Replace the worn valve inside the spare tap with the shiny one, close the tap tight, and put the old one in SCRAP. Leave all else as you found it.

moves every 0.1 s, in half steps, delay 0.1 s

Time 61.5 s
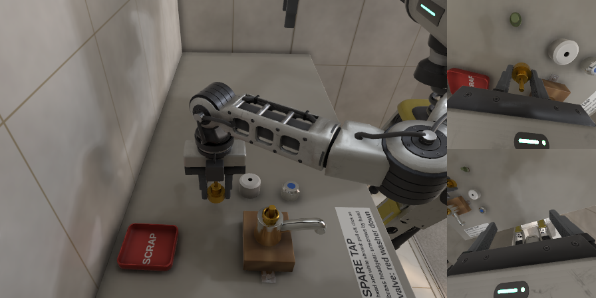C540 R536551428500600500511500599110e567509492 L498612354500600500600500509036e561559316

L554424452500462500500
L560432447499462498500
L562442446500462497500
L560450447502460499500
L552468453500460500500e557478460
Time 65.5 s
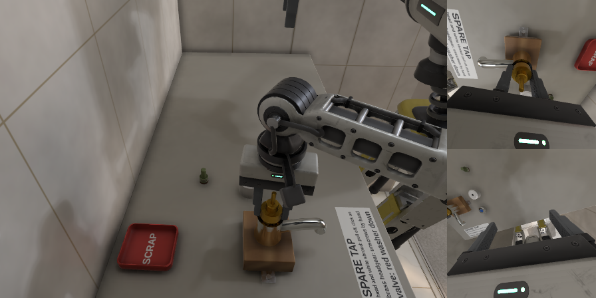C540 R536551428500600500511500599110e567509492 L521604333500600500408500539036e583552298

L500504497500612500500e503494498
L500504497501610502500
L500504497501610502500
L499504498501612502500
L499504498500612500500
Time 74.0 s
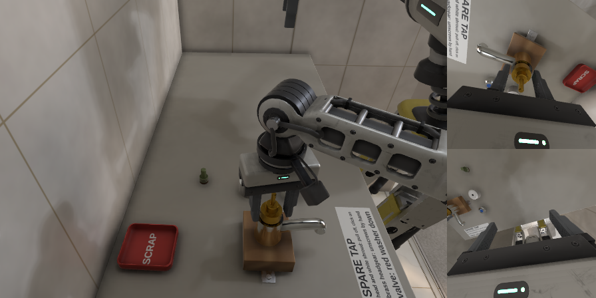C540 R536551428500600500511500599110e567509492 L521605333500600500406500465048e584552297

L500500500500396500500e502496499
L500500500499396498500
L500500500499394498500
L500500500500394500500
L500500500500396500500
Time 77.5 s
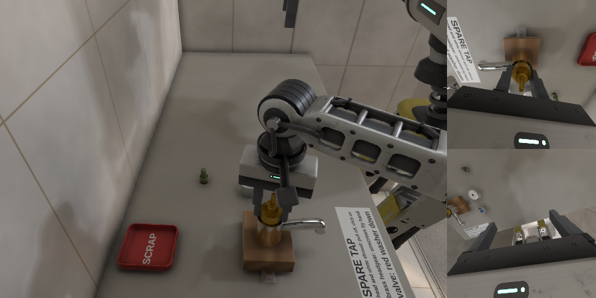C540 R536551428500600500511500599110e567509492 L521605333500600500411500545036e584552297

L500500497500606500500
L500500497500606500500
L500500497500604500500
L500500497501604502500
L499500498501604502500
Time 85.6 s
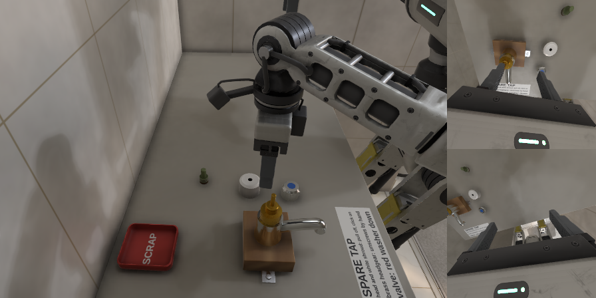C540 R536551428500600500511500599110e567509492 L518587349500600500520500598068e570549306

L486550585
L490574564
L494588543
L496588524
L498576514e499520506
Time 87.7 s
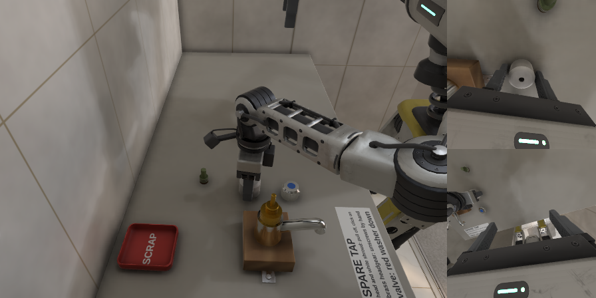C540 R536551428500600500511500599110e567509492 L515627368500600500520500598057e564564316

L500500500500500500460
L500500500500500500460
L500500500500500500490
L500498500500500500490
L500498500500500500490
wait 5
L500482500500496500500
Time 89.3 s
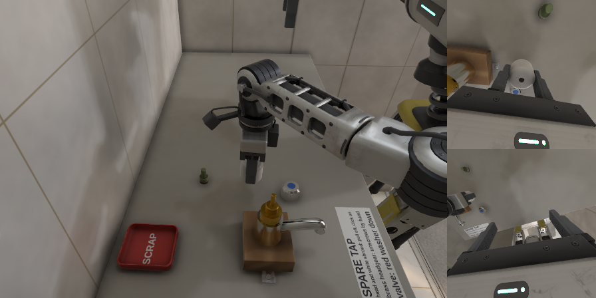C540 R536551428500600500511500599110e567509492 L515607366499600500511500599046e564557313

L510406451499490498500
L511416437500490500500
L513430423500490500500
L515442416500488500500
L517454415499488498500
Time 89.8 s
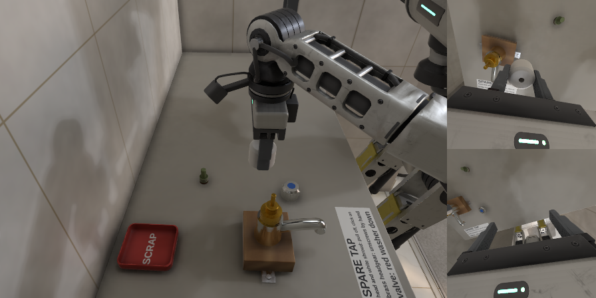C540 R536551428500600500511500599110e567509492 L518586348499600500501500600046e573549304

L515468419499490498500
L510492436500490500500e535486477
L508516455500490500500
L504540476500490500500
L502558493500490500500
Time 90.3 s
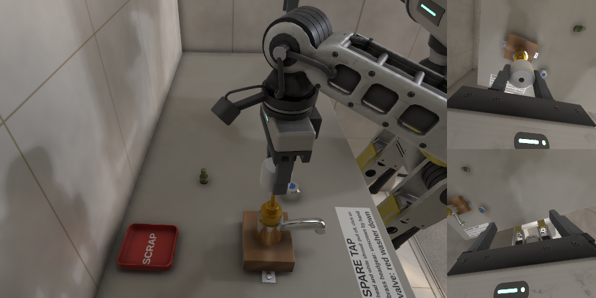C540 R536551428500600500511500599110e567509492 L521586333500600500491500600046e582547298

L500552500
L500536500
L500518500
hold
hold
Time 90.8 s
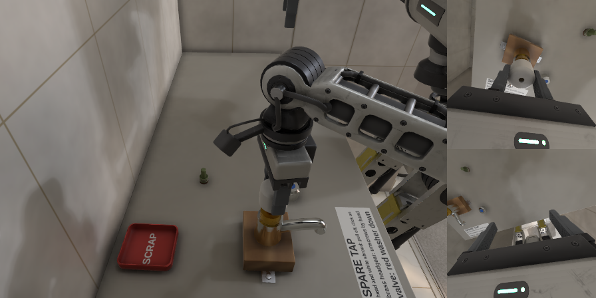C540 R536551428500600500511500599110e567509492 L521594333500600500489500599046e583549297

L500500500
L500502500
L500514500
L498528501
L498536501
L500536500
L500530500
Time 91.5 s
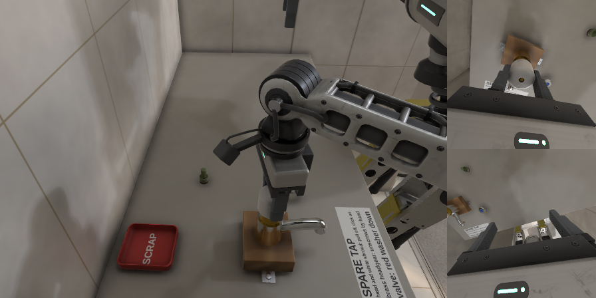C540 R536551428500600500511500599110e567509492 L521600333500600500489500599046e583551297

L500524500
L500514500
hold
hold
L500514500
L500522500
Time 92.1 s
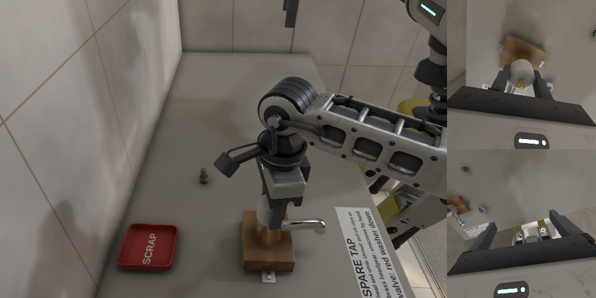C540 R536551428500600500511500599110e567509492 L521604333500600500489500599046e584552297

L500530500
L500536497
L500538497
hold
hold
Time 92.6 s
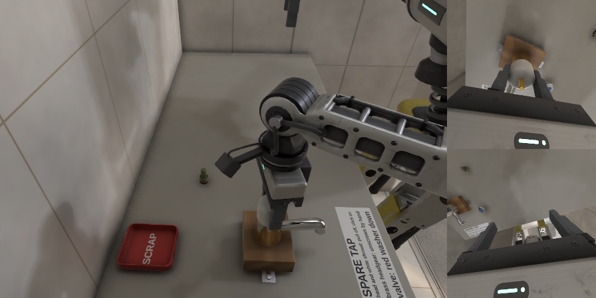C540 R537551429500600500511500599110e567509492 L521604333499600500488500599046e584552297

L499524498
L499512498
L499504498
L499498498
L499496498
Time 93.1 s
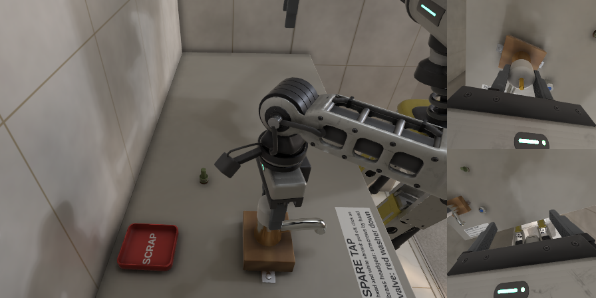C540 R536551428500600500511500599110e567509492 L521604333499600500489500599046e584552297

hold
hold
L499496498499500498517
hold
hold
L501500502502500499500
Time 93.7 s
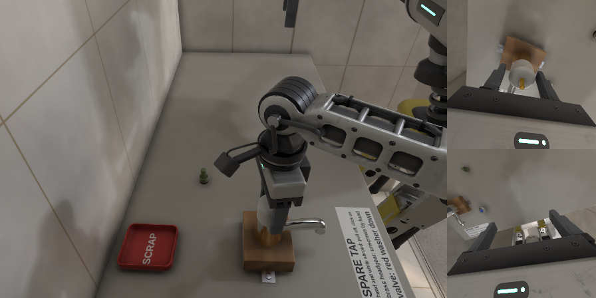C540 R536551428500600500511500599110e567509492 L521604333500600500489500599063e584552297

L501492502
L500474500
L501454502
L502438506
L511440520
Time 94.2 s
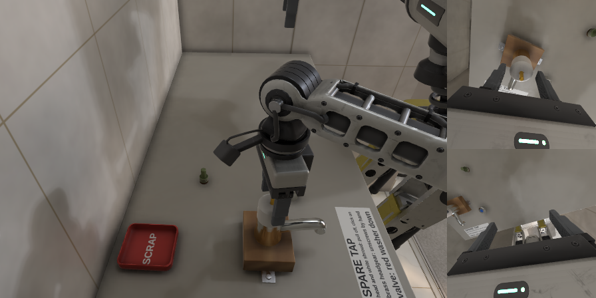C540 R536551428500600500511500599110e567509492 L521595334500600500488500599063e583550298

L521458542
L533484564499500498496e487490506
L539506579e485496507
L542526584500500500500e480512513
L540542583e478520515
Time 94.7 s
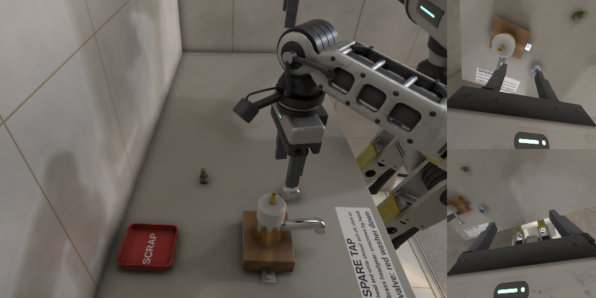C540 R536551428500600500511500599110e567509492 L530592351500600500488500599059e579549300

L537560573e478522517
L532576559e483526514
L521580542
L513574526
L507560512
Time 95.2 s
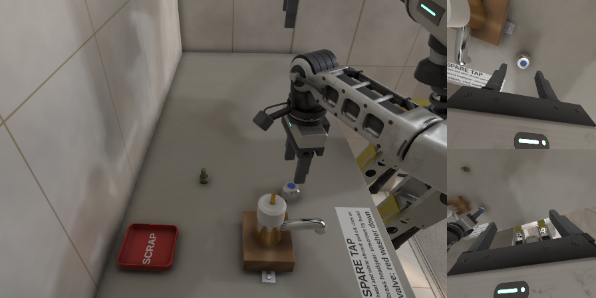C540 R536551428500600500511500599110e567509492 L537611365500600500488500599059e575556303

L502544503
L500526500
L500510500
hold
hold
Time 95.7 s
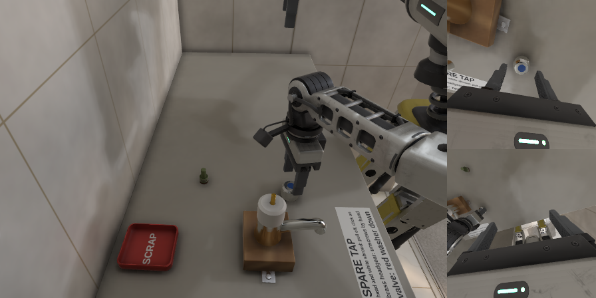C540 R536551428500600500511500599110e567509492 L537617365500600500488500599059e575559304

L500510500500500500497
L500524500
L500534500
L500538500
L500532500
L500522500500500500492
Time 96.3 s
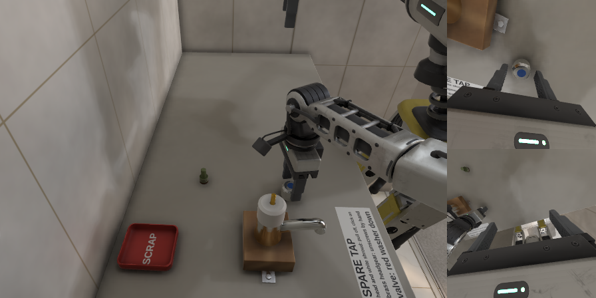C540 R536551428500600500511500599110e567509492 L537624365500600500489500599056e575561304

L500512500
L500506500
hold
hold
L500500500500500500460
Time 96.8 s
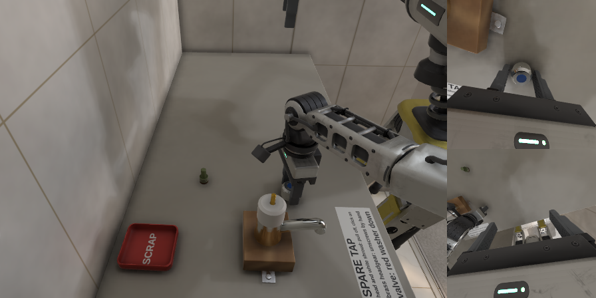C540 R536551428500600500511500599110e567509492 L537627365500600500489500599048e575562305

L500500500500500500460
L500500500500500500490
L500500500500500500490
L500500500500500500490
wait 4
L500482500500484500500
L500462500500466500500
L498434497500460500500
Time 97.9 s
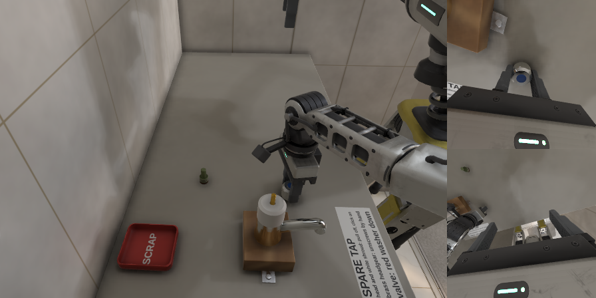C540 R536551428500600500511500599110e567509492 L537624365500600500481500598037e575561304

L494414489500460500500
L491404482499462498500
L487404474499462498500
L480408462500460500500
L474416452500460500500
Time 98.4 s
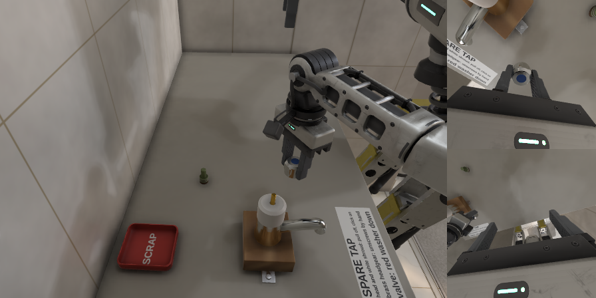C540 R536551428500600500511500599110e567509492 L535601361500600500446500584037e577553302

L469428438500462500500
L465438431500462500500
L463450425500460500500
L461460426499460498500e508480494
L466478435497462500500
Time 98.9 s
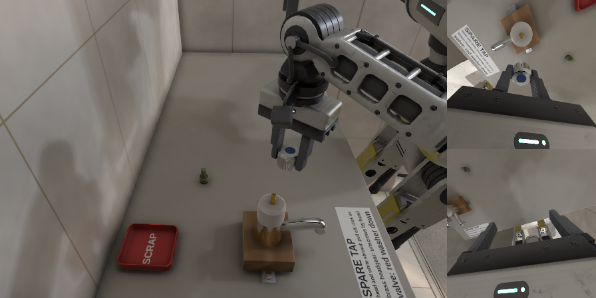C540 R536551428500600500511500599110e567509492 L526584343500600501419500559037e580547299

L473494447498464501500
L484510467498478501500
L492518483
L498516494
L500506500500500500500
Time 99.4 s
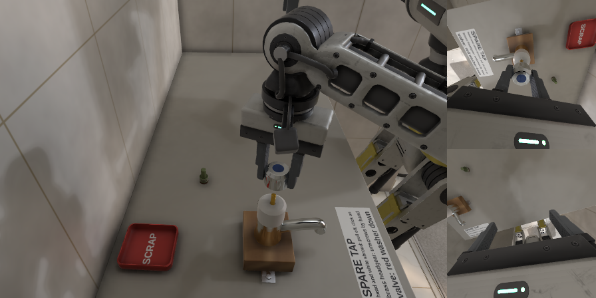C540 R536551428500600500511500599110e567509492 L521584333500600500409500541037e581547298

hold
hold
hold
hold
L500514500
L499528498
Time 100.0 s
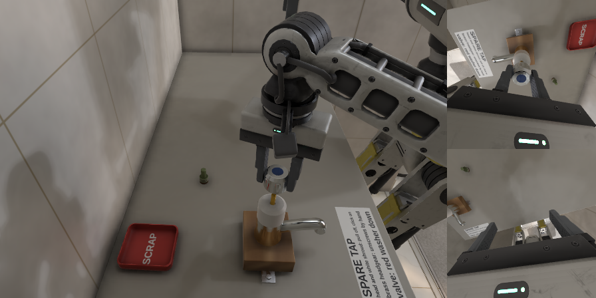C540 R536551428500600500511500599110e567509492 L521586333500600500409500541037e582548298

L499536498
L500536500
L502532499
L500528500
L500518500
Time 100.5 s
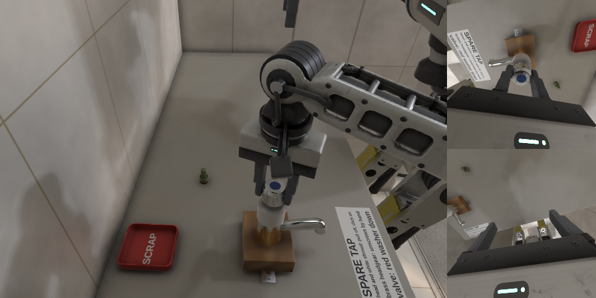C540 R536551428500600500511500599110e567509492 L521593333500600500409500541037e583549298

L500512500
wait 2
L500520500
L500528500
L500534500
L500534500
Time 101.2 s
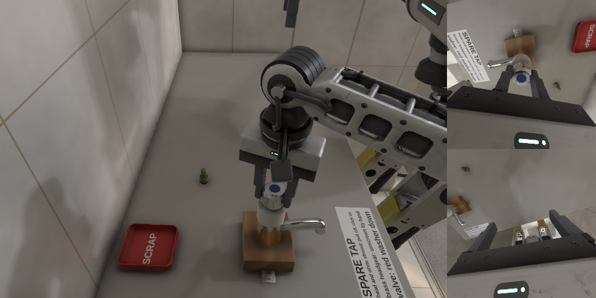C540 R537551428500600500511500599110e567509492 L521595333499600500409499541037e583550298

hold
hold
hold
hold
L499520498
L499510498
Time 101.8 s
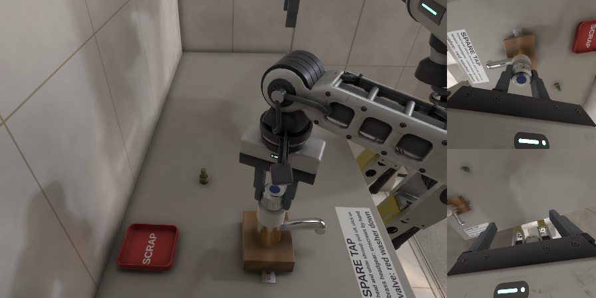C540 R537551428500600500511500599110e567509492 L521595333499600500409499541037e583550298

L499504498
L499498498
L499496498
hold
hold
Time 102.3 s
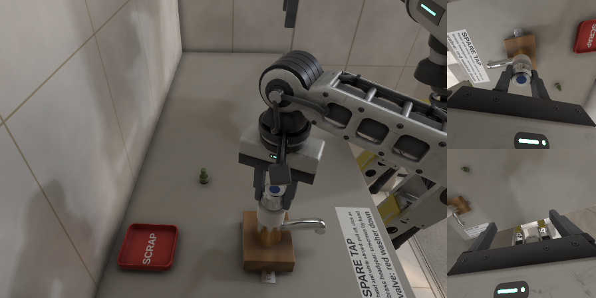C540 R536551428500600500511500599110e567509492 L521595333500600500409500541037e583550298

L499496498500500500517
hold
hold
hold
L501490502
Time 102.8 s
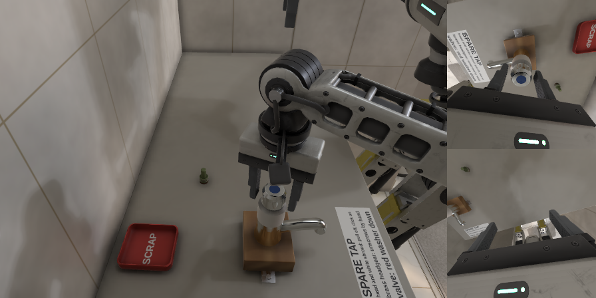C540 R536551428500600500511500599110e567509492 L521595333500600500409500541054e583550298

L500472500
L497458502497506502500
L495452507491518505500
L483460521488528507500
L465478543486532508500
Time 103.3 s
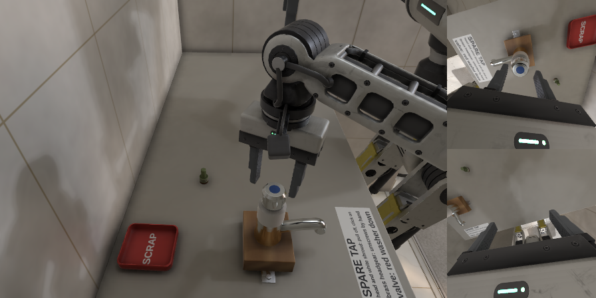C540 R536551428500600500511500599110e567509492 L519585335497600495414500552054e579548299

L449502561486532508478
L439520571487532510500e436506548
L437530575489532512500e440506550
L439534577489532512500
L439538577490532513500
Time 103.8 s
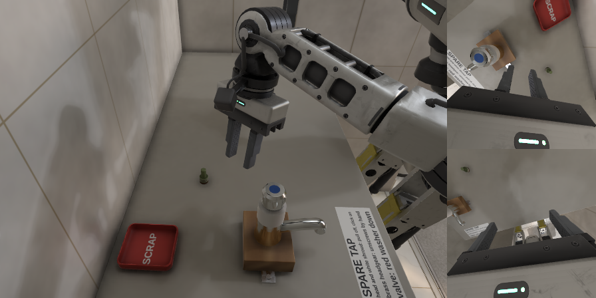C540 R536551428500600500511500599110e567509492 L504590354485598486434500575032e563550312

L437542575490532513500
L442552569491532515500
L447560565492532516500
L457566555494532515500
L469568538494532515500
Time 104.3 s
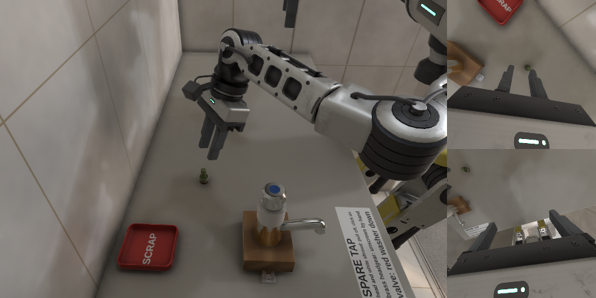C540 R536551428500600500511500599110e567509492 L489604372468594485459500591032e554556326

L481560521497524512500
L492544509498512507500
L500526503
L500512500
hold
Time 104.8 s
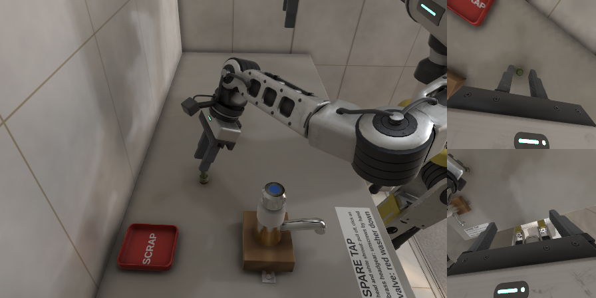C540 R536551428500600500511500599110e567509492 L487614375461591487469500595032e554561327

hold
hold
L500514500
L499528498
L499532498502500499500
L500528500502500499489
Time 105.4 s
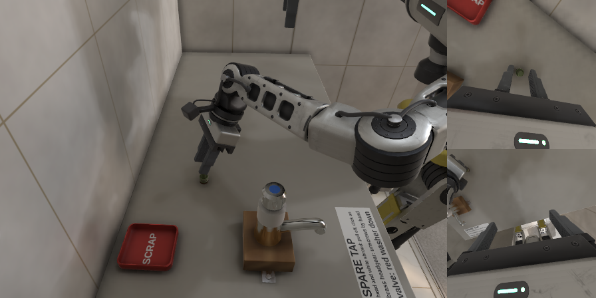C540 R536551428500600500511500599110e567509492 L487617375461591487469500595032e555563328

L500518500
hold
hold
L500500500500500500479
hold
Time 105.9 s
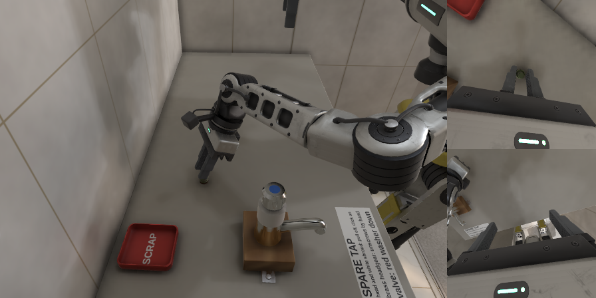C540 R536551428500600500511500599110e567509492 L486621375462592488469500595011e555564328

hold
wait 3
L500484497
L497466492
L486454470
L476450447
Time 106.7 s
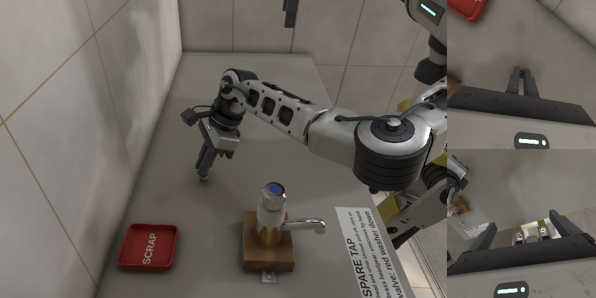C540 R536551428500600500511500599110e567509492 L486616374462592488469500595010e555561326

L467458426
L462470413e512474473
L458478406
L457480407500500503500
L458486408
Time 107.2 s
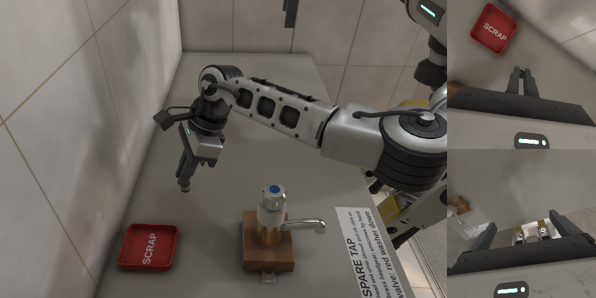C540 R536551428500600500511500599110e567510492 L476607352462592488469500595010e558556320

L459492410
L465504421
L470514437
L482524461
L493524482
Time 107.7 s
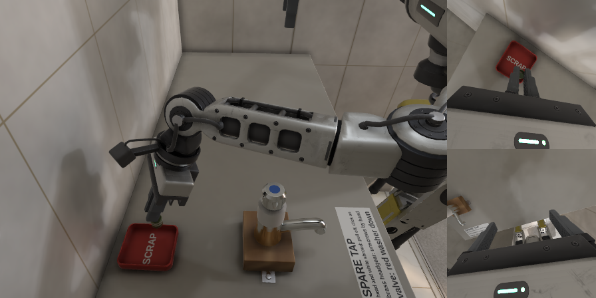C540 R536551428500600500511500599110e567509492 L466608332461591488469500595010e558556321

L499516496
hold
hold
hold
hold
L500510500
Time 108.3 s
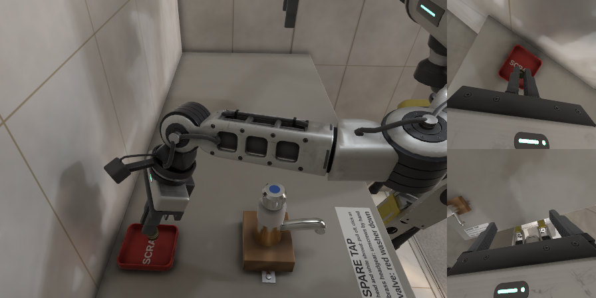C540 R536551428500600500511500599110e567509492 L466610330461591488469500595010e558557321

L500522500
L500532500
L500534500
L500530500
L500520500
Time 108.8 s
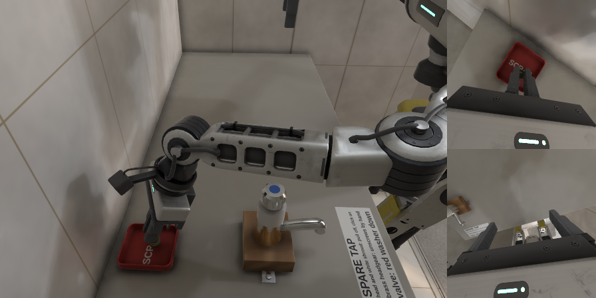C540 R536551428500600500511500599110e567509492 L466618330461591488469500595010e557560322

L500510500
L500506500500500500517
L500504500
hold
hold
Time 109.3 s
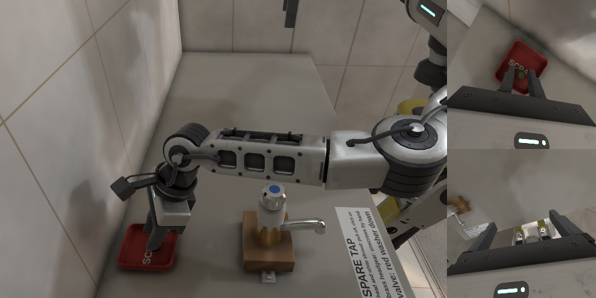C540 R536551428500600500511500599110e567509492 L466620330461591488469500595027e557561322

L500496500500500497540
L500484500503500490540
L501464502505500483522
L508438504507500479500
L518420506508500478500
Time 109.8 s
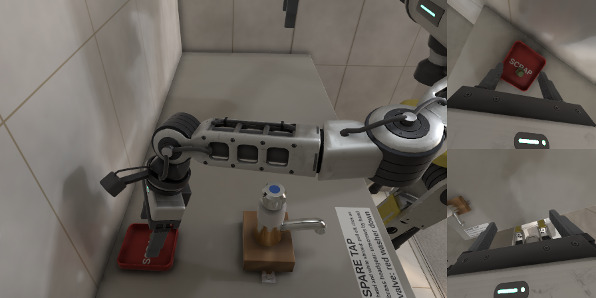C540 R536551428500600500511500599110e567509492 L467612331471595490469500595079e554557326

L532412508508500478500
L544416511507500479500e503456488
L552430510507500479500e505462483
L552446510508500478500
L544470511508500478500
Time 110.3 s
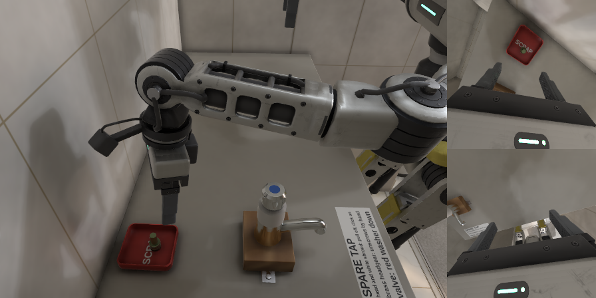C540 R536551428500600500511500599110e567509492 L478592333490599497469499595079e554547324

L536490510507500479500
L522508505504500486500
L510518503
L506516501
hold
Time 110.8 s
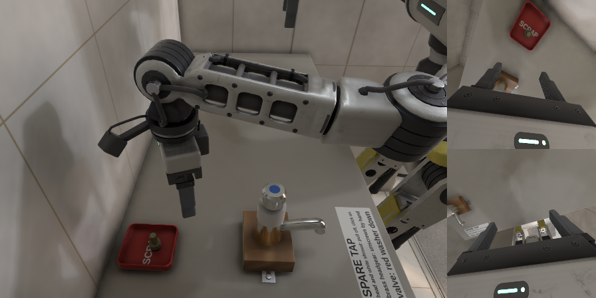C540 R536551428500600500511500599110e567509492 L484593335500600500469500595079e554548324

hold
hold
hold
hold
hold
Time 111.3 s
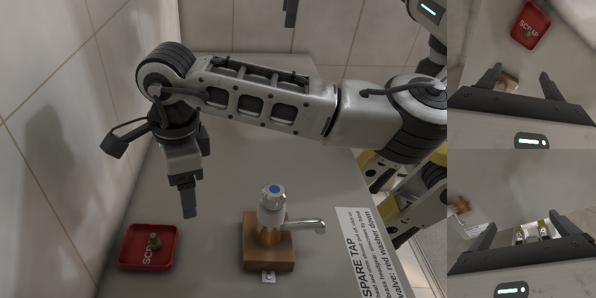C540 R536551428500600500511500599110e567509492 L484593335500600501469500595079e554548324

hold
hold
hold
hold
hold
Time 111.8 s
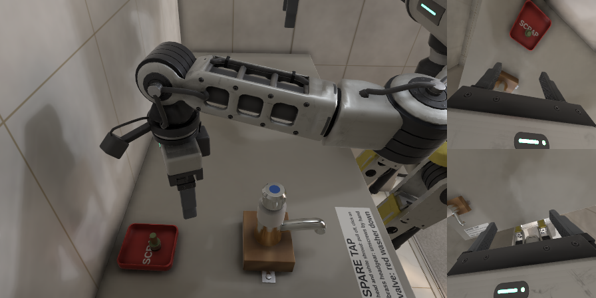C540 R536551428500600500511500599110e567509492 L484593335500600500469500595079e554548324

done
